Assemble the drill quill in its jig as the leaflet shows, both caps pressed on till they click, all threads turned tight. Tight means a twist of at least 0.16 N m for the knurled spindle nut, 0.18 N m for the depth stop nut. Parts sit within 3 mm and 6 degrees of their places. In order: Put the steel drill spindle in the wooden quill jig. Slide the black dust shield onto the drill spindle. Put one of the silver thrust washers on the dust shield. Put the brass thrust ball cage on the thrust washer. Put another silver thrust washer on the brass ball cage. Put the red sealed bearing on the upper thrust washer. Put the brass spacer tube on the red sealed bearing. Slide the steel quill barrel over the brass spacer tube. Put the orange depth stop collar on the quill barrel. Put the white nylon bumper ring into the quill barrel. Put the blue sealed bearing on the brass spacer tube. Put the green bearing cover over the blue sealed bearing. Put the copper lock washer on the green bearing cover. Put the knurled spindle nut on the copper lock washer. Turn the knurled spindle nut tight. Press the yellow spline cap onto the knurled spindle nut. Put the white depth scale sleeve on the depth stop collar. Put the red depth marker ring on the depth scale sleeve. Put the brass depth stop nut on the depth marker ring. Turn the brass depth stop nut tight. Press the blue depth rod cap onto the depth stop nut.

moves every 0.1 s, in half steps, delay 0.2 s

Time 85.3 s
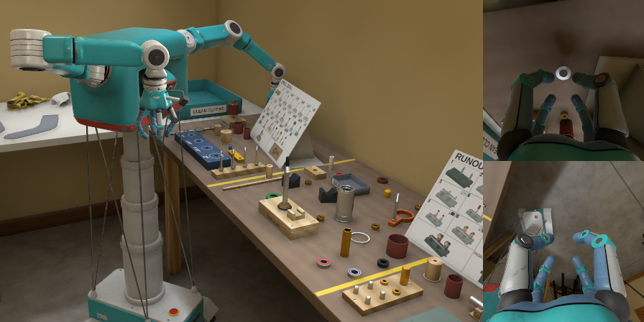C522 R443613568499600500406499466042t500472623i528500623m500528623r472500623e374555551 L542678828500600500591500459040t500527623i527500623m500473623r473500623e485579816

L495550498502500499500
L497532499
L498520501
L498512501
Lr500500501
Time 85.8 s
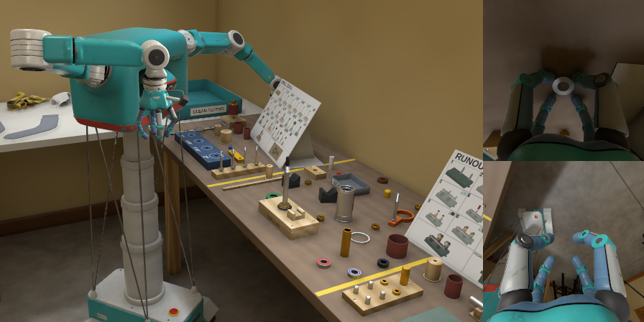C522 R443613568499600500406499466042t500472623i528500623m500528623r472500623e374555551 L541691828500600500591500459040t500527623i527500623m500473623r473500622e488589814

R502496504
L498510501500500500500m500499501
Lt500497501i497500501m500502501r503500501
L498510501499500503500t500496501i496500501m500503501
Lt500495500m500504500r504500500
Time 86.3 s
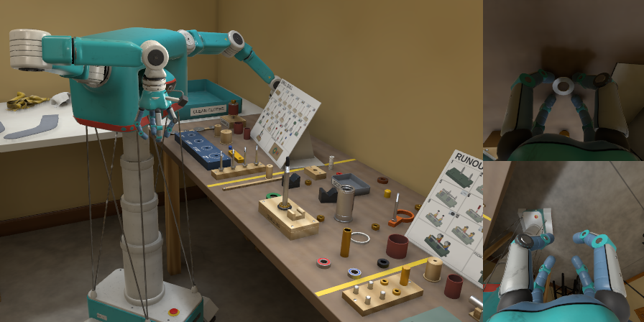C522 R443613568499600500406499466042t500472623i528500623m500528623r472500623e374555551 L541691828500600500591500459040t500527623i527500623m500473622r473500622e488590814

Lt500494500i494500500m500505500r505500500
Lt500494500i494500500m500505500r505500500
L497510497t500495500m500505500r505500500
Lt500494500i494500500m500505500r505500500
Lt500494500i494500500m500501500r505500500
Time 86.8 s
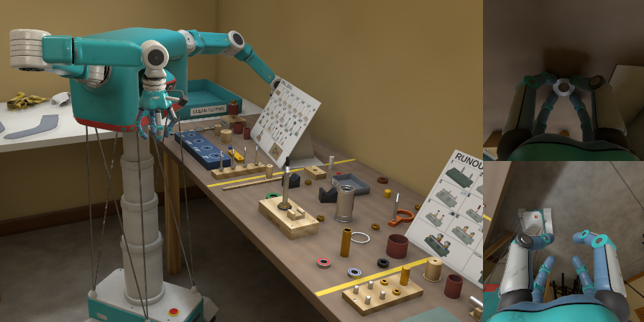C522 R443613568499600500406499466042t500472623i528500623m500528623r472500623e374555551 L542691828500600500591500459029t500521624i521500623m500478623r478500623e488590814

Lt500498499i498500499m500502499r501500499
Lt500493496i491500495m500510495r509500496
Lm500510496
Lt500493497i490500496m500510497r510500497
Lt500493498i489500496m500511496r511500496
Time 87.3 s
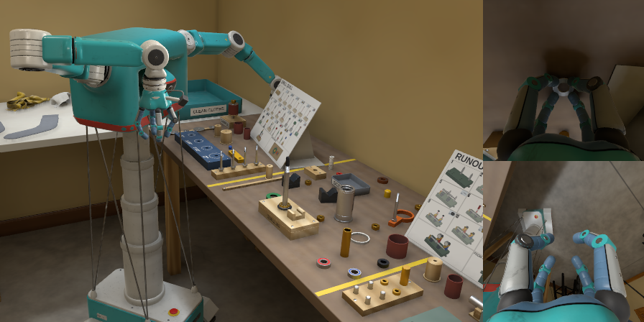C522 R443613568499600500406499466042t500472623i528500623m500528623r472500623e374555551 L542691828500600500591500459022t500516622i518500623m500481622r481500623e488590814

Lt500493497i488500495m500512495r512500495
L495504498t500492496i486500494m500514494r513500494
L495498498t500491496i485500494m500515494r515500494
L496492500t500490495i484500492m500516493r516500493
L496486500t500489495i482500492m500518492r517500492
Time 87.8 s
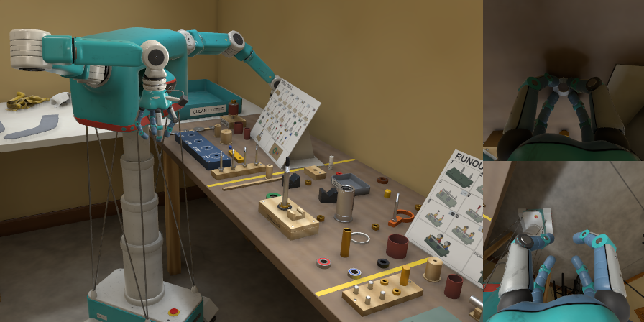C522 R443613568499600500406499466042t500472623i528500623m500528623r472500623e374555551 L541691828500600500591500459022t500516623i518500623m500481623r481500623e488590814

L498470501t500488494i482500491m500518491r518500491
L500454500i480500490m500519490r519500490
L500430500t500487493i479500488m500520489r520500489
L499410498t500486492i478500487m500522488r522500488
L497398499
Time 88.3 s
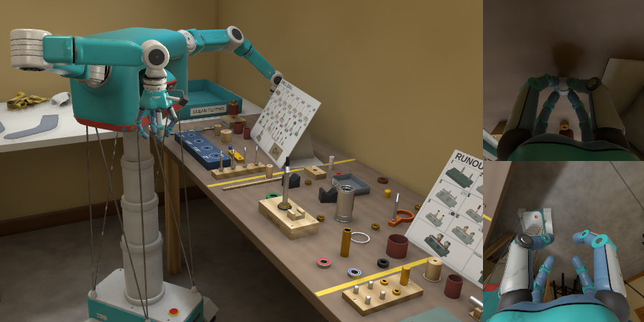C522 R443612568499600500406499466042t500472623i528500623m500528623r472500623e374555551 L541684828499600500591501459020t500515623i517500623m500482623r482500623e487585815

L498392501t500484491i476500485m500524486r524500486
L498390501t500483490i475500484m500525485r525500485
L498390501t500482490i474500483m500526484r526500484
L497390499t500482489i473500482m500527483r527500483
L497390499t500481488i472500481m500528482r528500482
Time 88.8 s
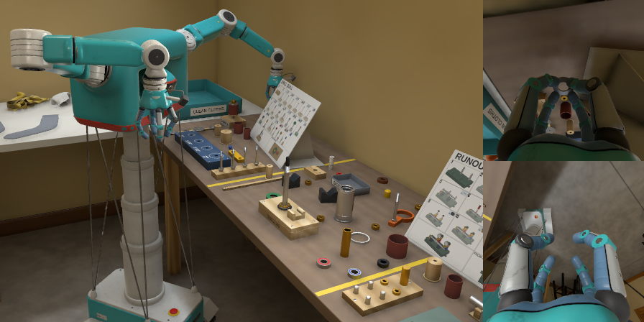C522 R443612568499600500406499466042t500472623i528500623m500528623r472500623e374555551 L541656828499600500591501459020t500515623i517500623m500482623r482500623e479568819

L499390498t500480488i471500480m500529481r529500481
L499390498t500479487i470500479m500530480r530500480
L500396489i469500478m500531479r531500479
L502408475500502500500t500478486i468500477m500532478r532500478
L507442442t500477485i467500476m500533477r533500477
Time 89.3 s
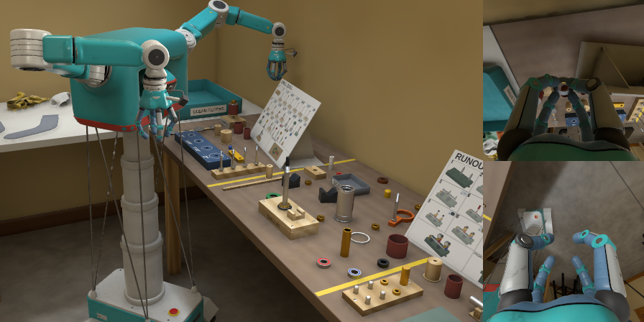C522 R443612568499600500406499466042t500472623i528500623m500528623r472500623e374555551 L541627827499600500591501459020t500515623i517500623m500482623r482500623e471558820

L513476411t500476484i466500474m500534475r534500475
L517494394
L517496390498502501500t500475483i465500473m500535474r535500474
L516496392
L514496393500502500500e542512481
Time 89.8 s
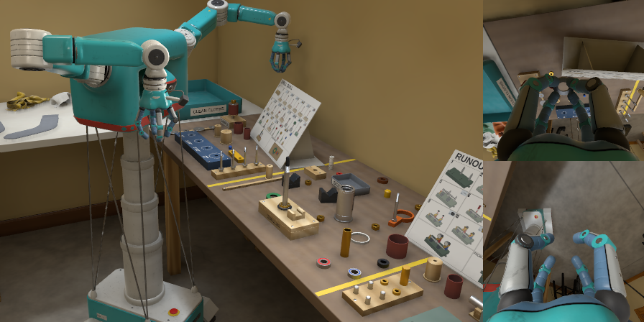C522 R443612568499600500406499466042t500472623i528500623m500528623r472500623e374555551 L544617807499600500591501458020t500515623i517500623m500482623r482500623e472557819

L514496393
L516494392
L515496395498502501500
L514496398
L513496409
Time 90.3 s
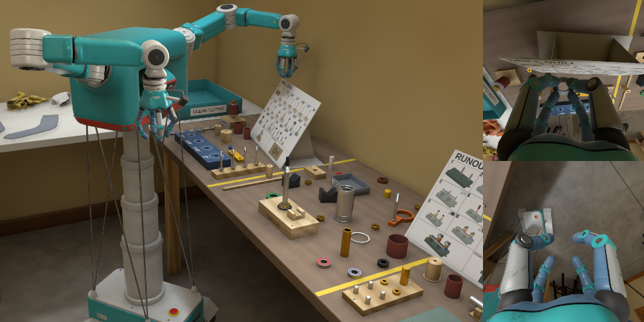C522 R443613568499600500406499466042t500472623i528500623m500528623r472500623e374554551 L548616778499600500590501456020t500515623i517500623m500482623r482500623e483561814

L510496423
L507496442499502498500
L505496461
L502496479
hold
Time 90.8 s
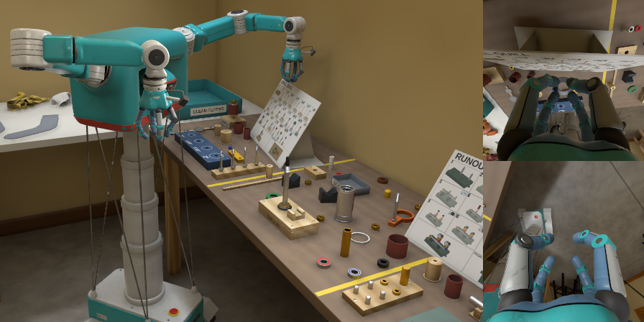C522 R443613568499600500406499466042t500472623i528500623m500528623r472500623e374554551 L552616757499600500589501455020t500515623i517500623m500482623r482500623e496565805

hold
hold
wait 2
B499500495
B498500486
B497500473
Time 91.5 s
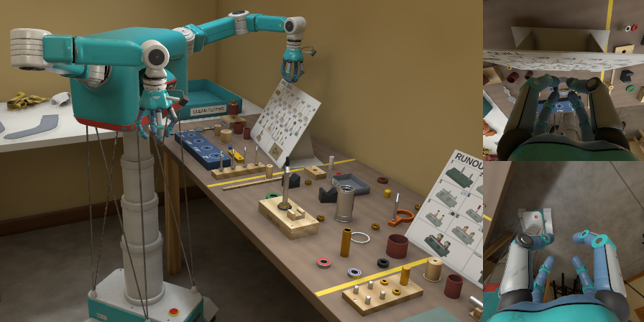C522 R443612568499600500406499466042t500472623i528500623m500528623r472500623e374554551 L552615756499600499589500455020t500515623i517500623m500482623r482500623e497565804

R494498501 L496496500 B496499462
L497496499 B495498454
L501498497 B494497445
B493496436
R497496499 B492495428
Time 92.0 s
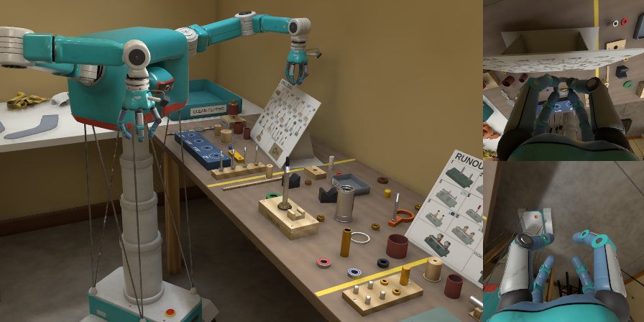C522 R429612567499600500403499475042t500472623i528500623m500528623r472500623e359554556 L556615743499600499585500447020t500515623i517500623m500482623r482500623e506565796

B491493422
R498498501 L499498498 B491491415
B490490410
B489488408
R498496501 B488485408
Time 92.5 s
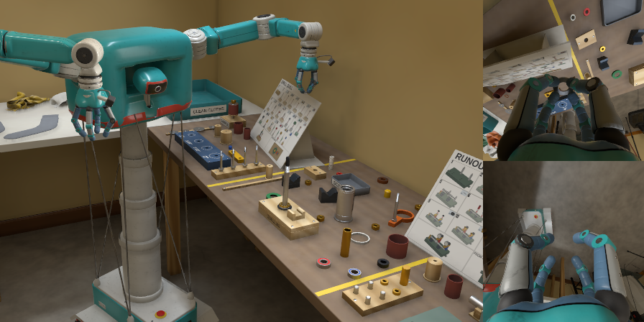C522 R398612568499600500400499499042t500472623i528500623m500528623r472500623e327554574 L562615709499600500570500429020t500515623i517500623m500482623r482500623e525566772

B488483410
L500498500 B488481411
B488479414
B489476422
B490474428
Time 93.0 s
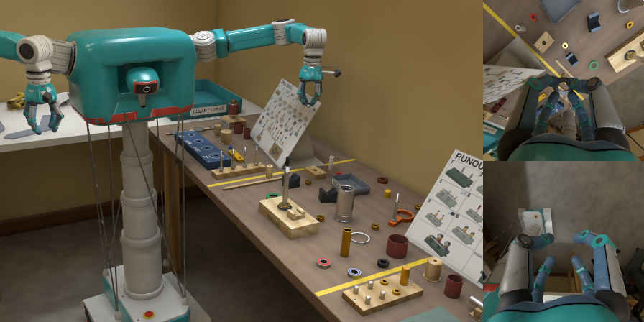C522 R361612578499600500404499527042t500472623i528500623m500528623r472500623e295554604 L558616667499600500547500412020t500515623i517500623m500482623r482500623e541566738

B491472437
B493470446
L500498504 B495469454
B497468466
R502498499 B499467477
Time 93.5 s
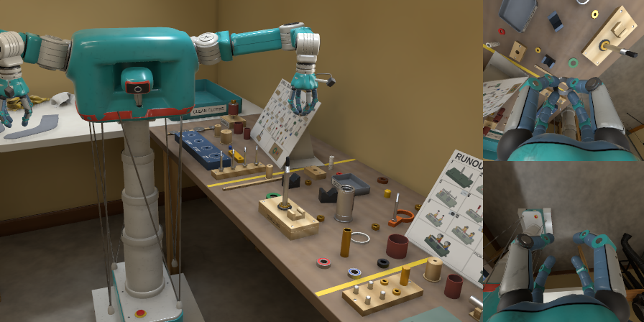C522 R338612591499600500411499545042t500472623i528500623m500528623r472500623e278554630 L549615640499600500529500404020t500515623i517500623m500482623r482500623e546566713

B506466490
R501498502 L500496504 B517465504
L499498498502500499500 B532466534
R506502489 B544469557
R511498491 L509504496 B553470570
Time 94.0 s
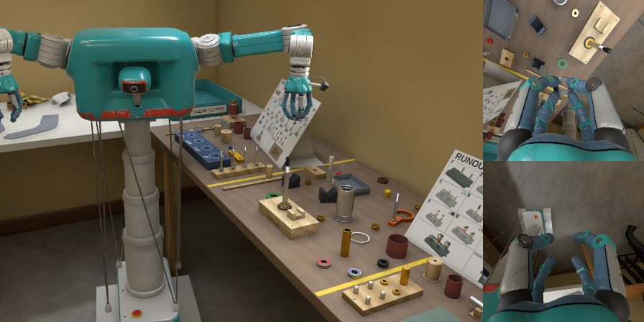C522 R329612596500600500415500553042t500472623i528500623m500528623r472500623e273554638 L543615628499600500520500402020t500515623i517500623m500482623r482500623e548565699

L503498503 B560472578
B566476581
R501500497 B568478583
R507500497 L505502498 B567480584
B562482581
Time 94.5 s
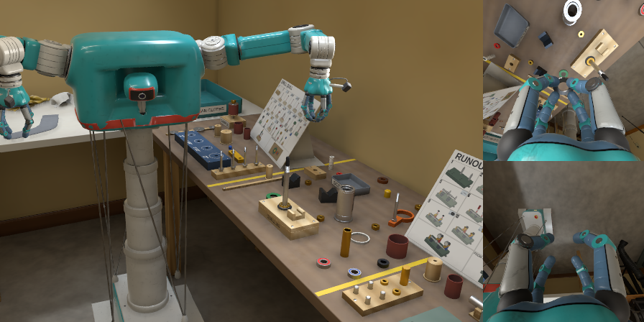C522 R353612561500600500408500540042t500472623i528500623m500528623r472500623e291554596 L561615624500600500534500406020t500515623i517500623m500482623r482500623e554565696

B554484571
B544486562
B532488552
B518489542
R492494508 L493494505
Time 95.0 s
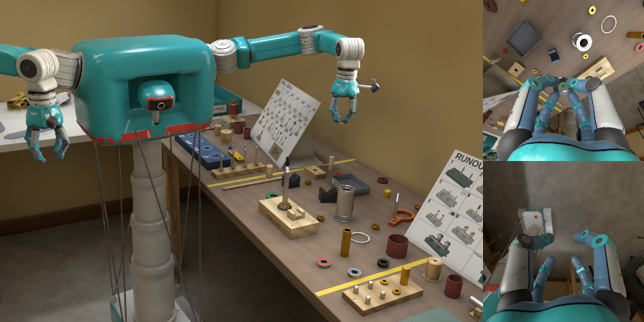C522 R387613526499600501403499524042t500472623i528500623m500528623r472500623e319555550 L580616624499600501550501413020t500515623i517500623m500482623r482500623e561565694

hold
R496496506 L497498499
R499500498
hold
L500496504
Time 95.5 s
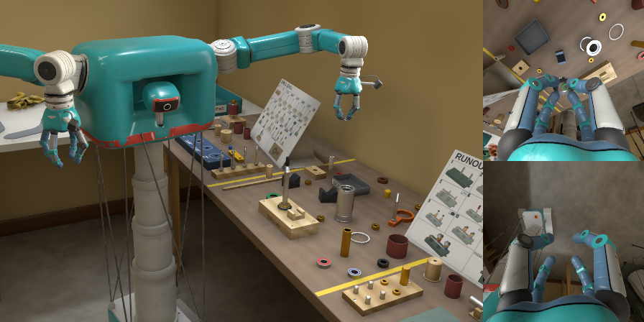C522 R397612521499600500401499517042t500472623i528500623m500528623r472500623e328554539 L583615631499600500556501417020t500515623i517500623m500482623r482500623e559565699

hold
hold
hold
hold
L483502492 B500500500
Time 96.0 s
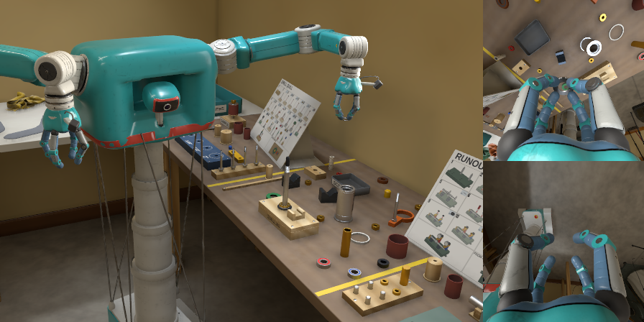C522 R397612521499600500401499516042t500472623i528500623m500528623r472500623e329555539 L583615632499600500556501417020t500515623i517500623m500482623r482500623e559565700

L466506482
L448514466
L432520455
L421524450
L415524446
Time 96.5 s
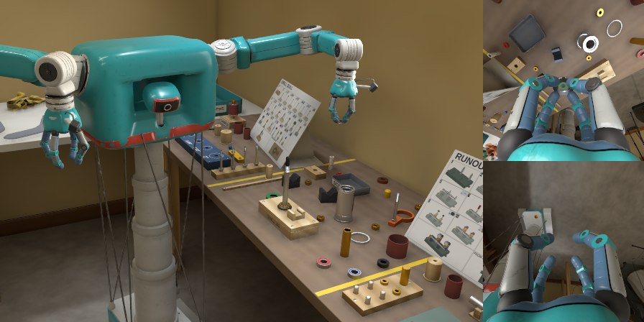C522 R398613520499600500401499516042t500472623i528500623m500528623r472500623e329555539 L577617627499600500556501417020t500515623i517500623m500482623r482500623e560566698

L414524444
L414524444498502501500
L417524445
L418524449
L428524455e498514440
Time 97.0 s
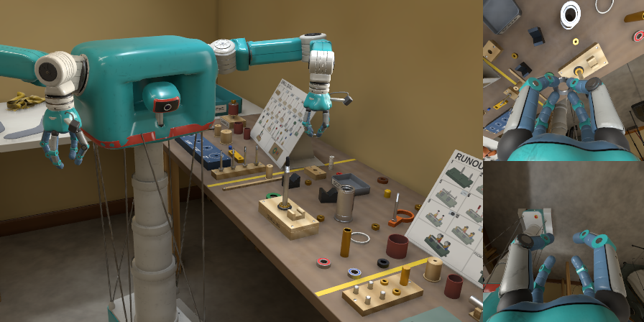C522 R397613520499600500401499516042t500472623i528500623m500528623r472500623e329555539 L555625613499600500556501417020t500515623i517500623m500482623r482500623e562571685

L445524463
L464522477
L479520487
L490514498
L496506502
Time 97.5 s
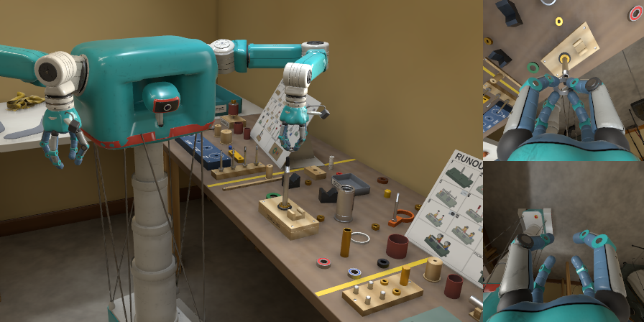C522 R397613520499600500401499516042t500472623i528500623m500528623r472500623e329555539 L538632601499600500555501417020t500515623i517500623m500482623r482500623e561576671

hold
hold
L500498500
hold
hold
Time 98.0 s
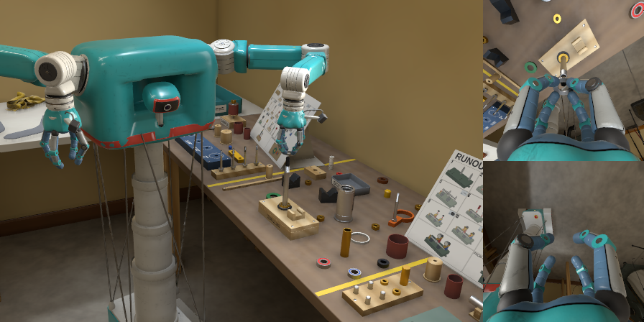C522 R397613520499600500401499516042t500472623i528500623m500528623r472500623e329555539 L537634601499600500555500417020t500515623i517500623m500482623r482500623e561577670

hold
L495508502
L491520504501500502500
L493528503
L496528502
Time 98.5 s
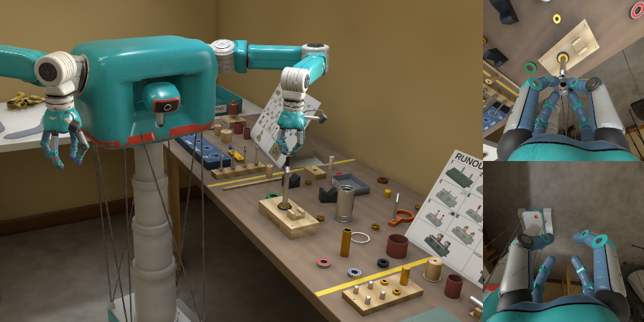C522 R397613520499600500401499516042t500472623i528500623m500528623r472500623e329555539 L537635601499600500555500417020t500515623i517500623m500482623r482500623e561577670

L498528501
L498530501
L500530500
L500530500
L499530503
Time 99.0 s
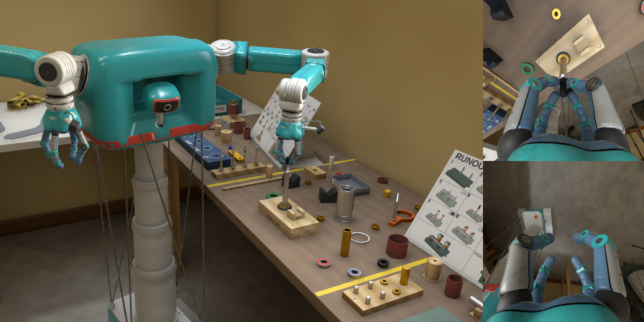C522 R397613520499600500401499516042t500472623i528500623m500528623r472500623e329555539 L536643601498600500555501417020t500515623i517500623m500482623r482500623e561582669

L499528503
L498528501
L498530501
L500528500
L499524503
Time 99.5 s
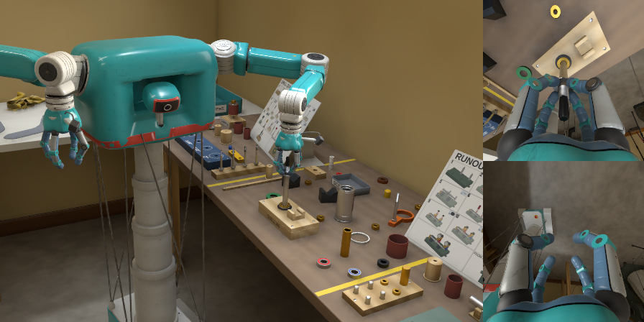C522 R397613520499600500401499516042t500472623i528500623m500528623r472500623e329555539 L536652601498600500555501417020t500515623i517500623m500482623r482500623e561586669

L499514503
hold
hold
hold
R497498497500506500500t500496500i503500500m500503500r497500500 L498498501t500478485i468500476m500532477r532500477
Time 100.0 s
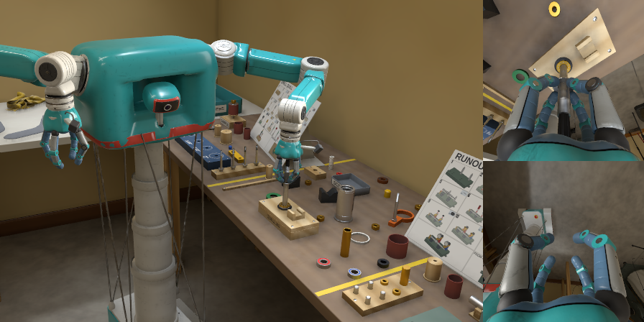C522 R397613520499600500401499516042t500472623i528500623m500528623r472500623e329555539 L536657601498600500555501417020t500515623i517500623m500482623r482500623e560589669

R494498492500512500500 L498500501t500490493i482500488m500518489r518500489
R491498484500518500500 Lt500506499i502500498m500499498r499500498
R489498479500524500500t500499500 Lt500511501i509500500m500492500r492500500
R487496475500530500500 L498482501t500513502i511500501m500490501r491500501
R486496473500532500500 L500460500t500508501i509500501
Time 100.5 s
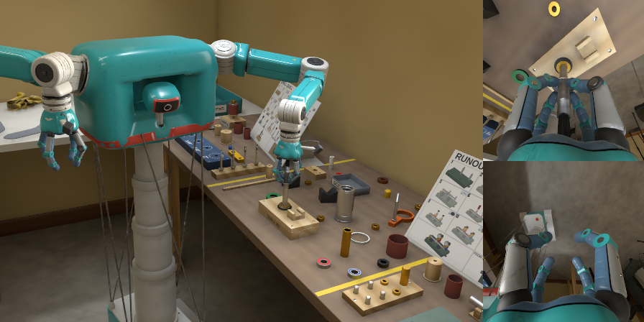C522 R396613518499600500404499526049t500469623i531500623m500531623r469500623e328555539 L536658601498600500555501417022t500517621i518500622m500482622r481500622e560589669

R486498473500532500500 L500434500t500502500i504500500m500496500
R487498475500532500500 L499416503i501500500m500499500r499500500
R489498479498528501500 L501406506500504500500i499500500
R490498482498522501500 L504406514500512500500
R494496487500516500500 L513418529500522500500m500501500e503450531
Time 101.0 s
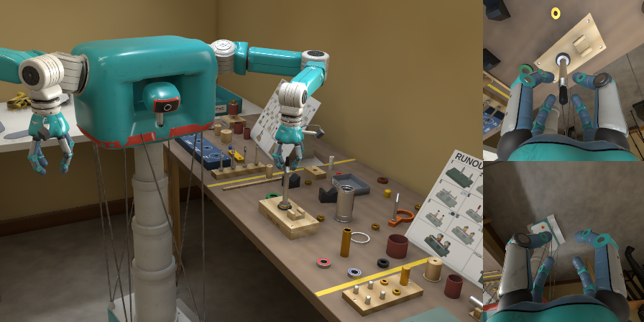C522 R393613511499600501415499553049t500469623i531500623m500531623r469500623e328555539 L536643601498600500555501417041t500527623i527500623m500473623r473500623e561583669

R496496491500512500500 L521432548499530498500
L527448562499534498500
R498498501500502500500 L531458570502536499500
L531462571502536499500
L531464571500536500500
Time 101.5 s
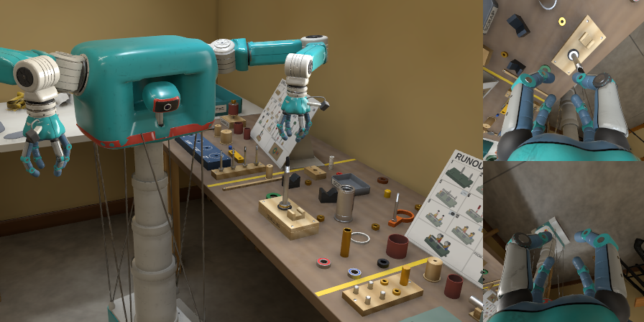C522 R392613508499600501422499562049t500469623i531500623m500531623r469500623e328555539 L541625612499600500533500406040t500527623i527500623m500473623r473500623e562571680

L531466571500534500500
L531466570502534499500
L527468560502530499500
L522474549500524500500
L517480538500518500500
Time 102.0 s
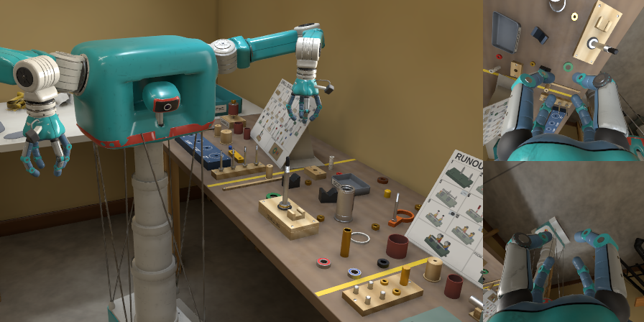C522 R392613508499600501422499563049t500469623i531500623m500531623r469500623e328555539 L550616631500600500502500400040t500527623i527500623m500474623r473500623e558564701

L510486528500514500500
L505492515
hold
hold
hold
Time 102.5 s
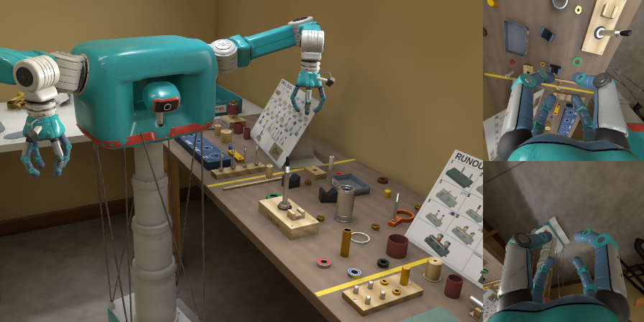C522 R392613508499600501422499563049t500469623i531500623m500531623r469500623e328555539 L553613638499600500489500401040t500527623i527500623m500474623r473500623e554560711

B500500504
B501500511
B501500522
B502501532
L500496504 B502501539
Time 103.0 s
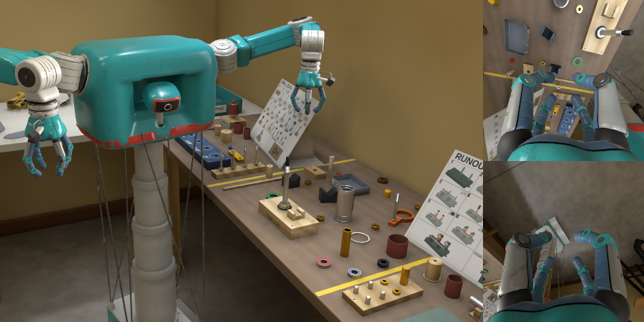C522 R394613507499600501421499561049t500469623i531500623m500531623r469500623e329555538 L553613640499600500491500400040t500527623i527500623m500474623r473500623e554560712

R502498499 B502502545
B503503552
R501498502 L498498501 B504505559
R503498501 B504506564
B504508568
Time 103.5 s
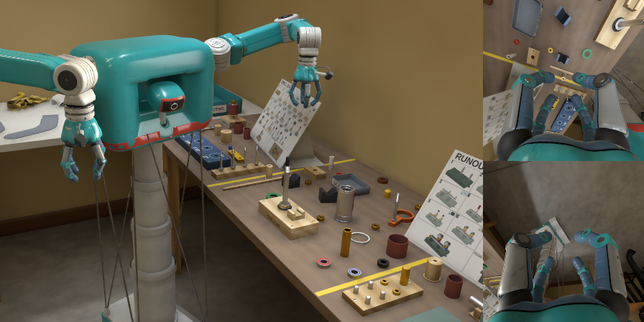C522 R417613502499600501412499548049t500469623i531500623m500531623r469500623e346555524 L553612659499600500507500400040t500527623i527500623m500474623r473500623e543560729

L499498503 B505510571
L499498503 B505512573
B506514574
B507516578
B508518577
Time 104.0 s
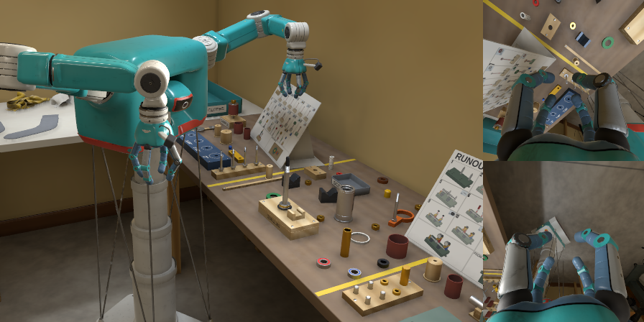C522 R457613503499600500403499522049t500469623i531500623m500531623r469500623e382555504 L545613691499600500534500406040t500527623i527500623m500474623r473500623e517560754

B508520571
B507522570
B507524566
R498496501 B506526561
B505528558
